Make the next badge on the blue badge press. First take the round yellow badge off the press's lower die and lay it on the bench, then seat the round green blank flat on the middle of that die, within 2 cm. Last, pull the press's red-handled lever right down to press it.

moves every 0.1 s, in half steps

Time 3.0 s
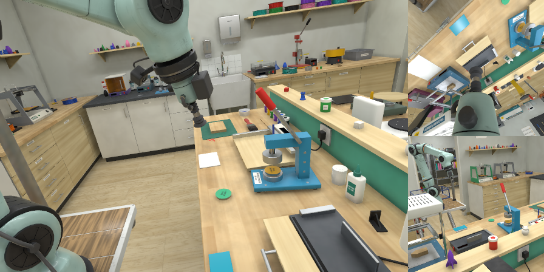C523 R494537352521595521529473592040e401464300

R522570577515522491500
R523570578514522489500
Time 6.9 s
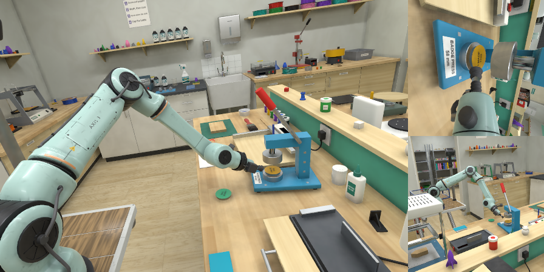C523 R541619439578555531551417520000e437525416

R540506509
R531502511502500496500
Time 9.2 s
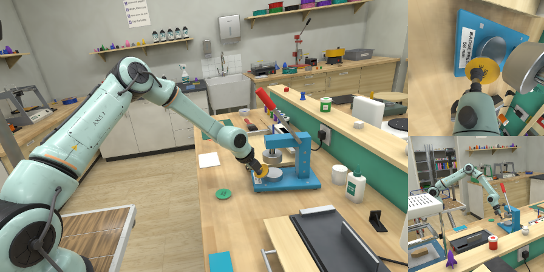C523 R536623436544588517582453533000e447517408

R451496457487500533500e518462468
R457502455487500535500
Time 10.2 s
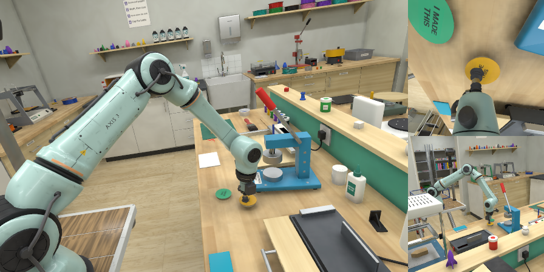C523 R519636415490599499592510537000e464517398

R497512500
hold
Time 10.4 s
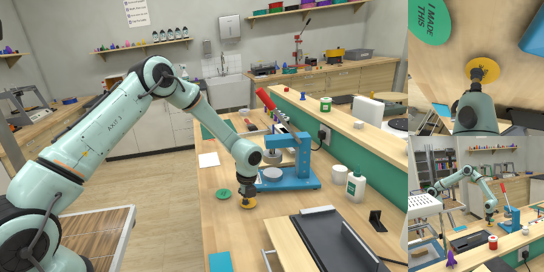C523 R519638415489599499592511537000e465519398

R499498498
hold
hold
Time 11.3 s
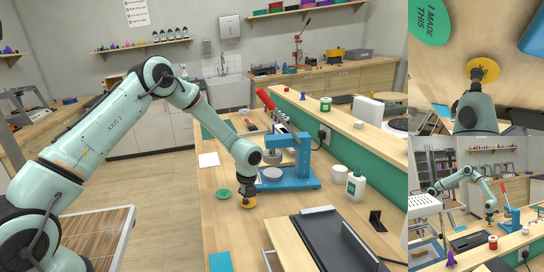C523 R519638415489599499592510537000e465519398

R499498498500500500530
hold
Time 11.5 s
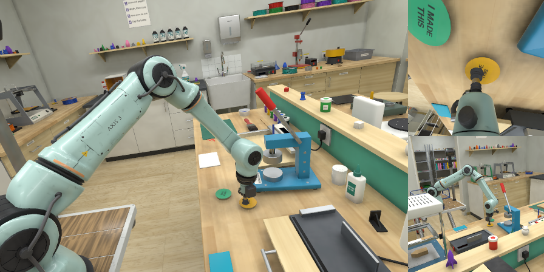C523 R519638415490599499592510537000e465519398

hold
hold
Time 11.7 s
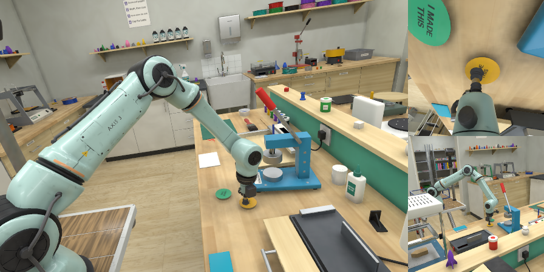C523 R519638415489599499592510537040e465519398

hold
hold
R499488498
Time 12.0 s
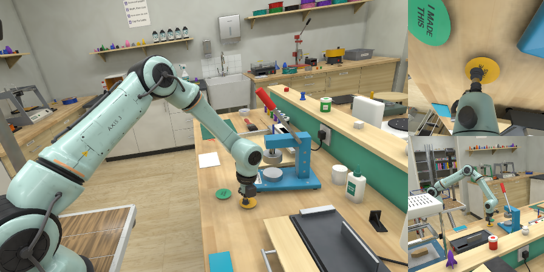C523 R519638415489599499592510537040e465519398

R499468498
R491450505
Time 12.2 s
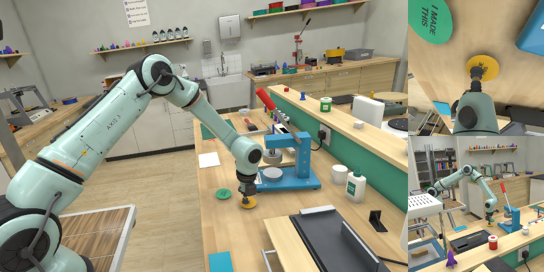C523 R519635415489599499592511537040e464517398

R481438512500500497500
R462444527501500494500
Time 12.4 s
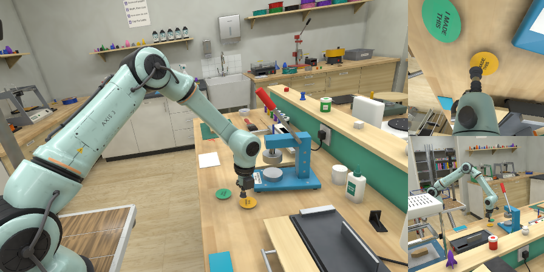C523 R517628416490600499593510537040e460512397

R440468547503500490500
R428490553501500489500
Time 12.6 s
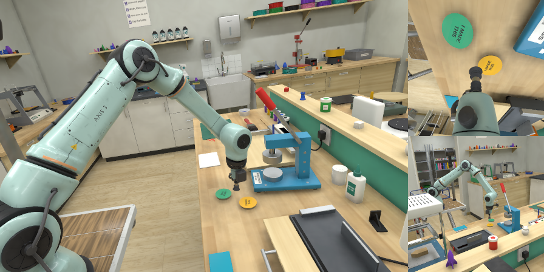C523 R511625421494600500593506537040e453508399

R429500552500500487500
R446508542
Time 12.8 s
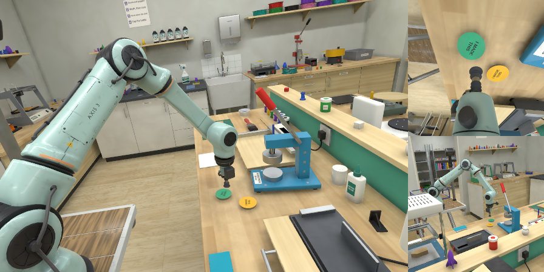C523 R503625427498600500593502537040e446507402

R467514523500500497500
R486516508
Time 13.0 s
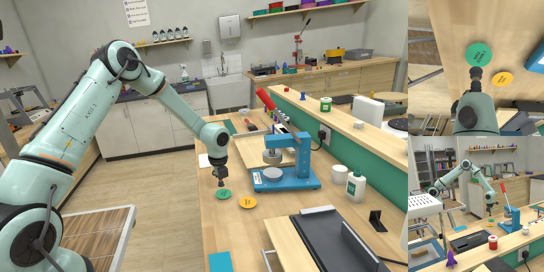C523 R499626430499600500593501537040e443508404

R492510503
hold
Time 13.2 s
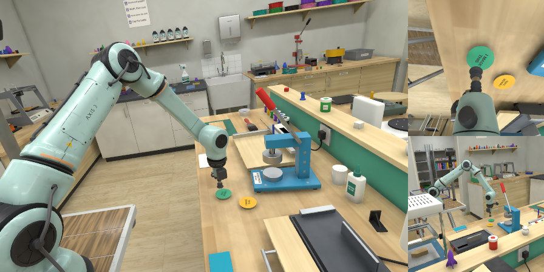C523 R499628431499600500593501537040e443509405

R497500500
hold
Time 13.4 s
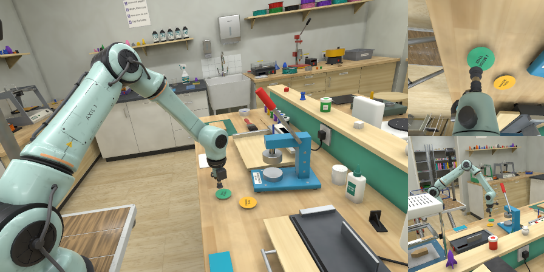C523 R498628431499600500593501537040e443509405

hold
hold
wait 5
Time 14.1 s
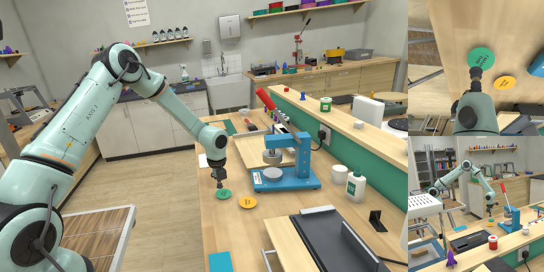C523 R499628431499600500593501537040e443509405

R498512497499500498460
R498528497
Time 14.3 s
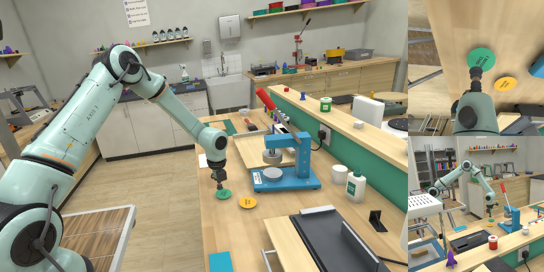C523 R498631431500600499593500537040e443510406

R499534498
R499530498
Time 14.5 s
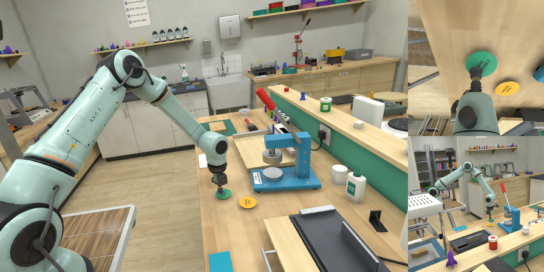C523 R499635431500600499593500537000e444513407

R497524500
R497518500
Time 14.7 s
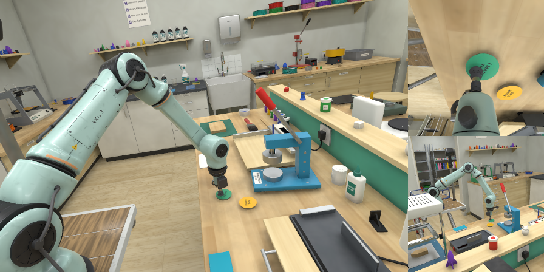C523 R498637431500600499593500537000e445515408

R499506498
hold
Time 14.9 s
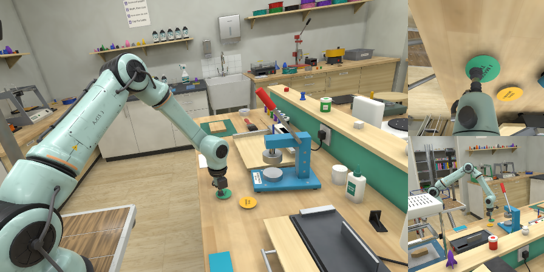C523 R498638431500600499593500537000e445515408

hold
R499478498
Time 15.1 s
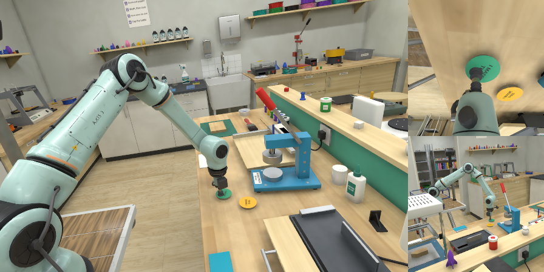C523 R498637431500600499593500537000e445515408

R502456499502500499500
R517440502504500492500
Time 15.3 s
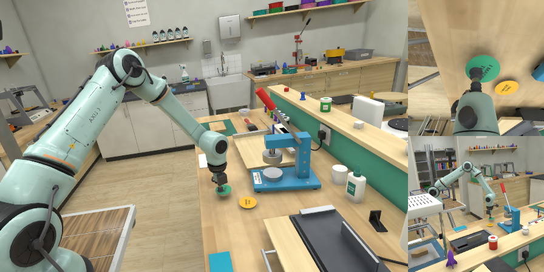C523 R499631431501600500593499537000e444512407

R538438503506500485500
R559452505509500475500
